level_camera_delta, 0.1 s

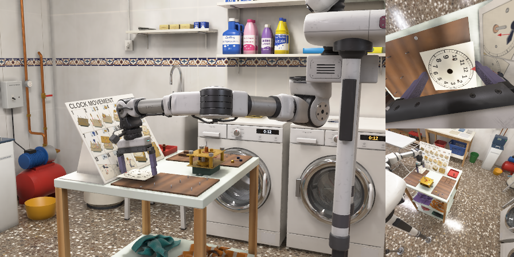R -184 383 1452, 15 99 -7, -90 16 41, 110. Base. Camera 403, 0 16 99, 100 0 0

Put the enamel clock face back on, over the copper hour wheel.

R500502500502500503500 B500500500
